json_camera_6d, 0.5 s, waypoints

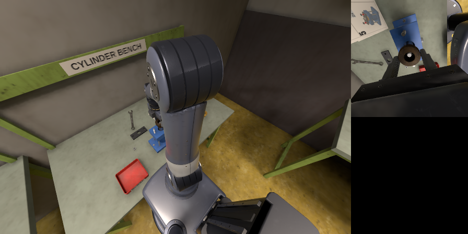R -92 24 674, 0 62 78, 67 58 -46, 53. Base. Camera 780, 0 -62 -78
{"arm": {"position": [-0.092, 0.024, 0.674], "rotation": [0.744, -0.526, 0.412, 0.668, 0.581, -0.464], "gripper": 0.053}, "base": [0.000, 0.000, 0.000]}

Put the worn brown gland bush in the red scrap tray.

{"arm": {"position": [-0.122, 0.038, 0.620], "rotation": [0.752, -0.518, 0.408, 0.659, 0.589, -0.467], "gripper": 0.044}, "base": [0.000, 0.000, 0.000]}
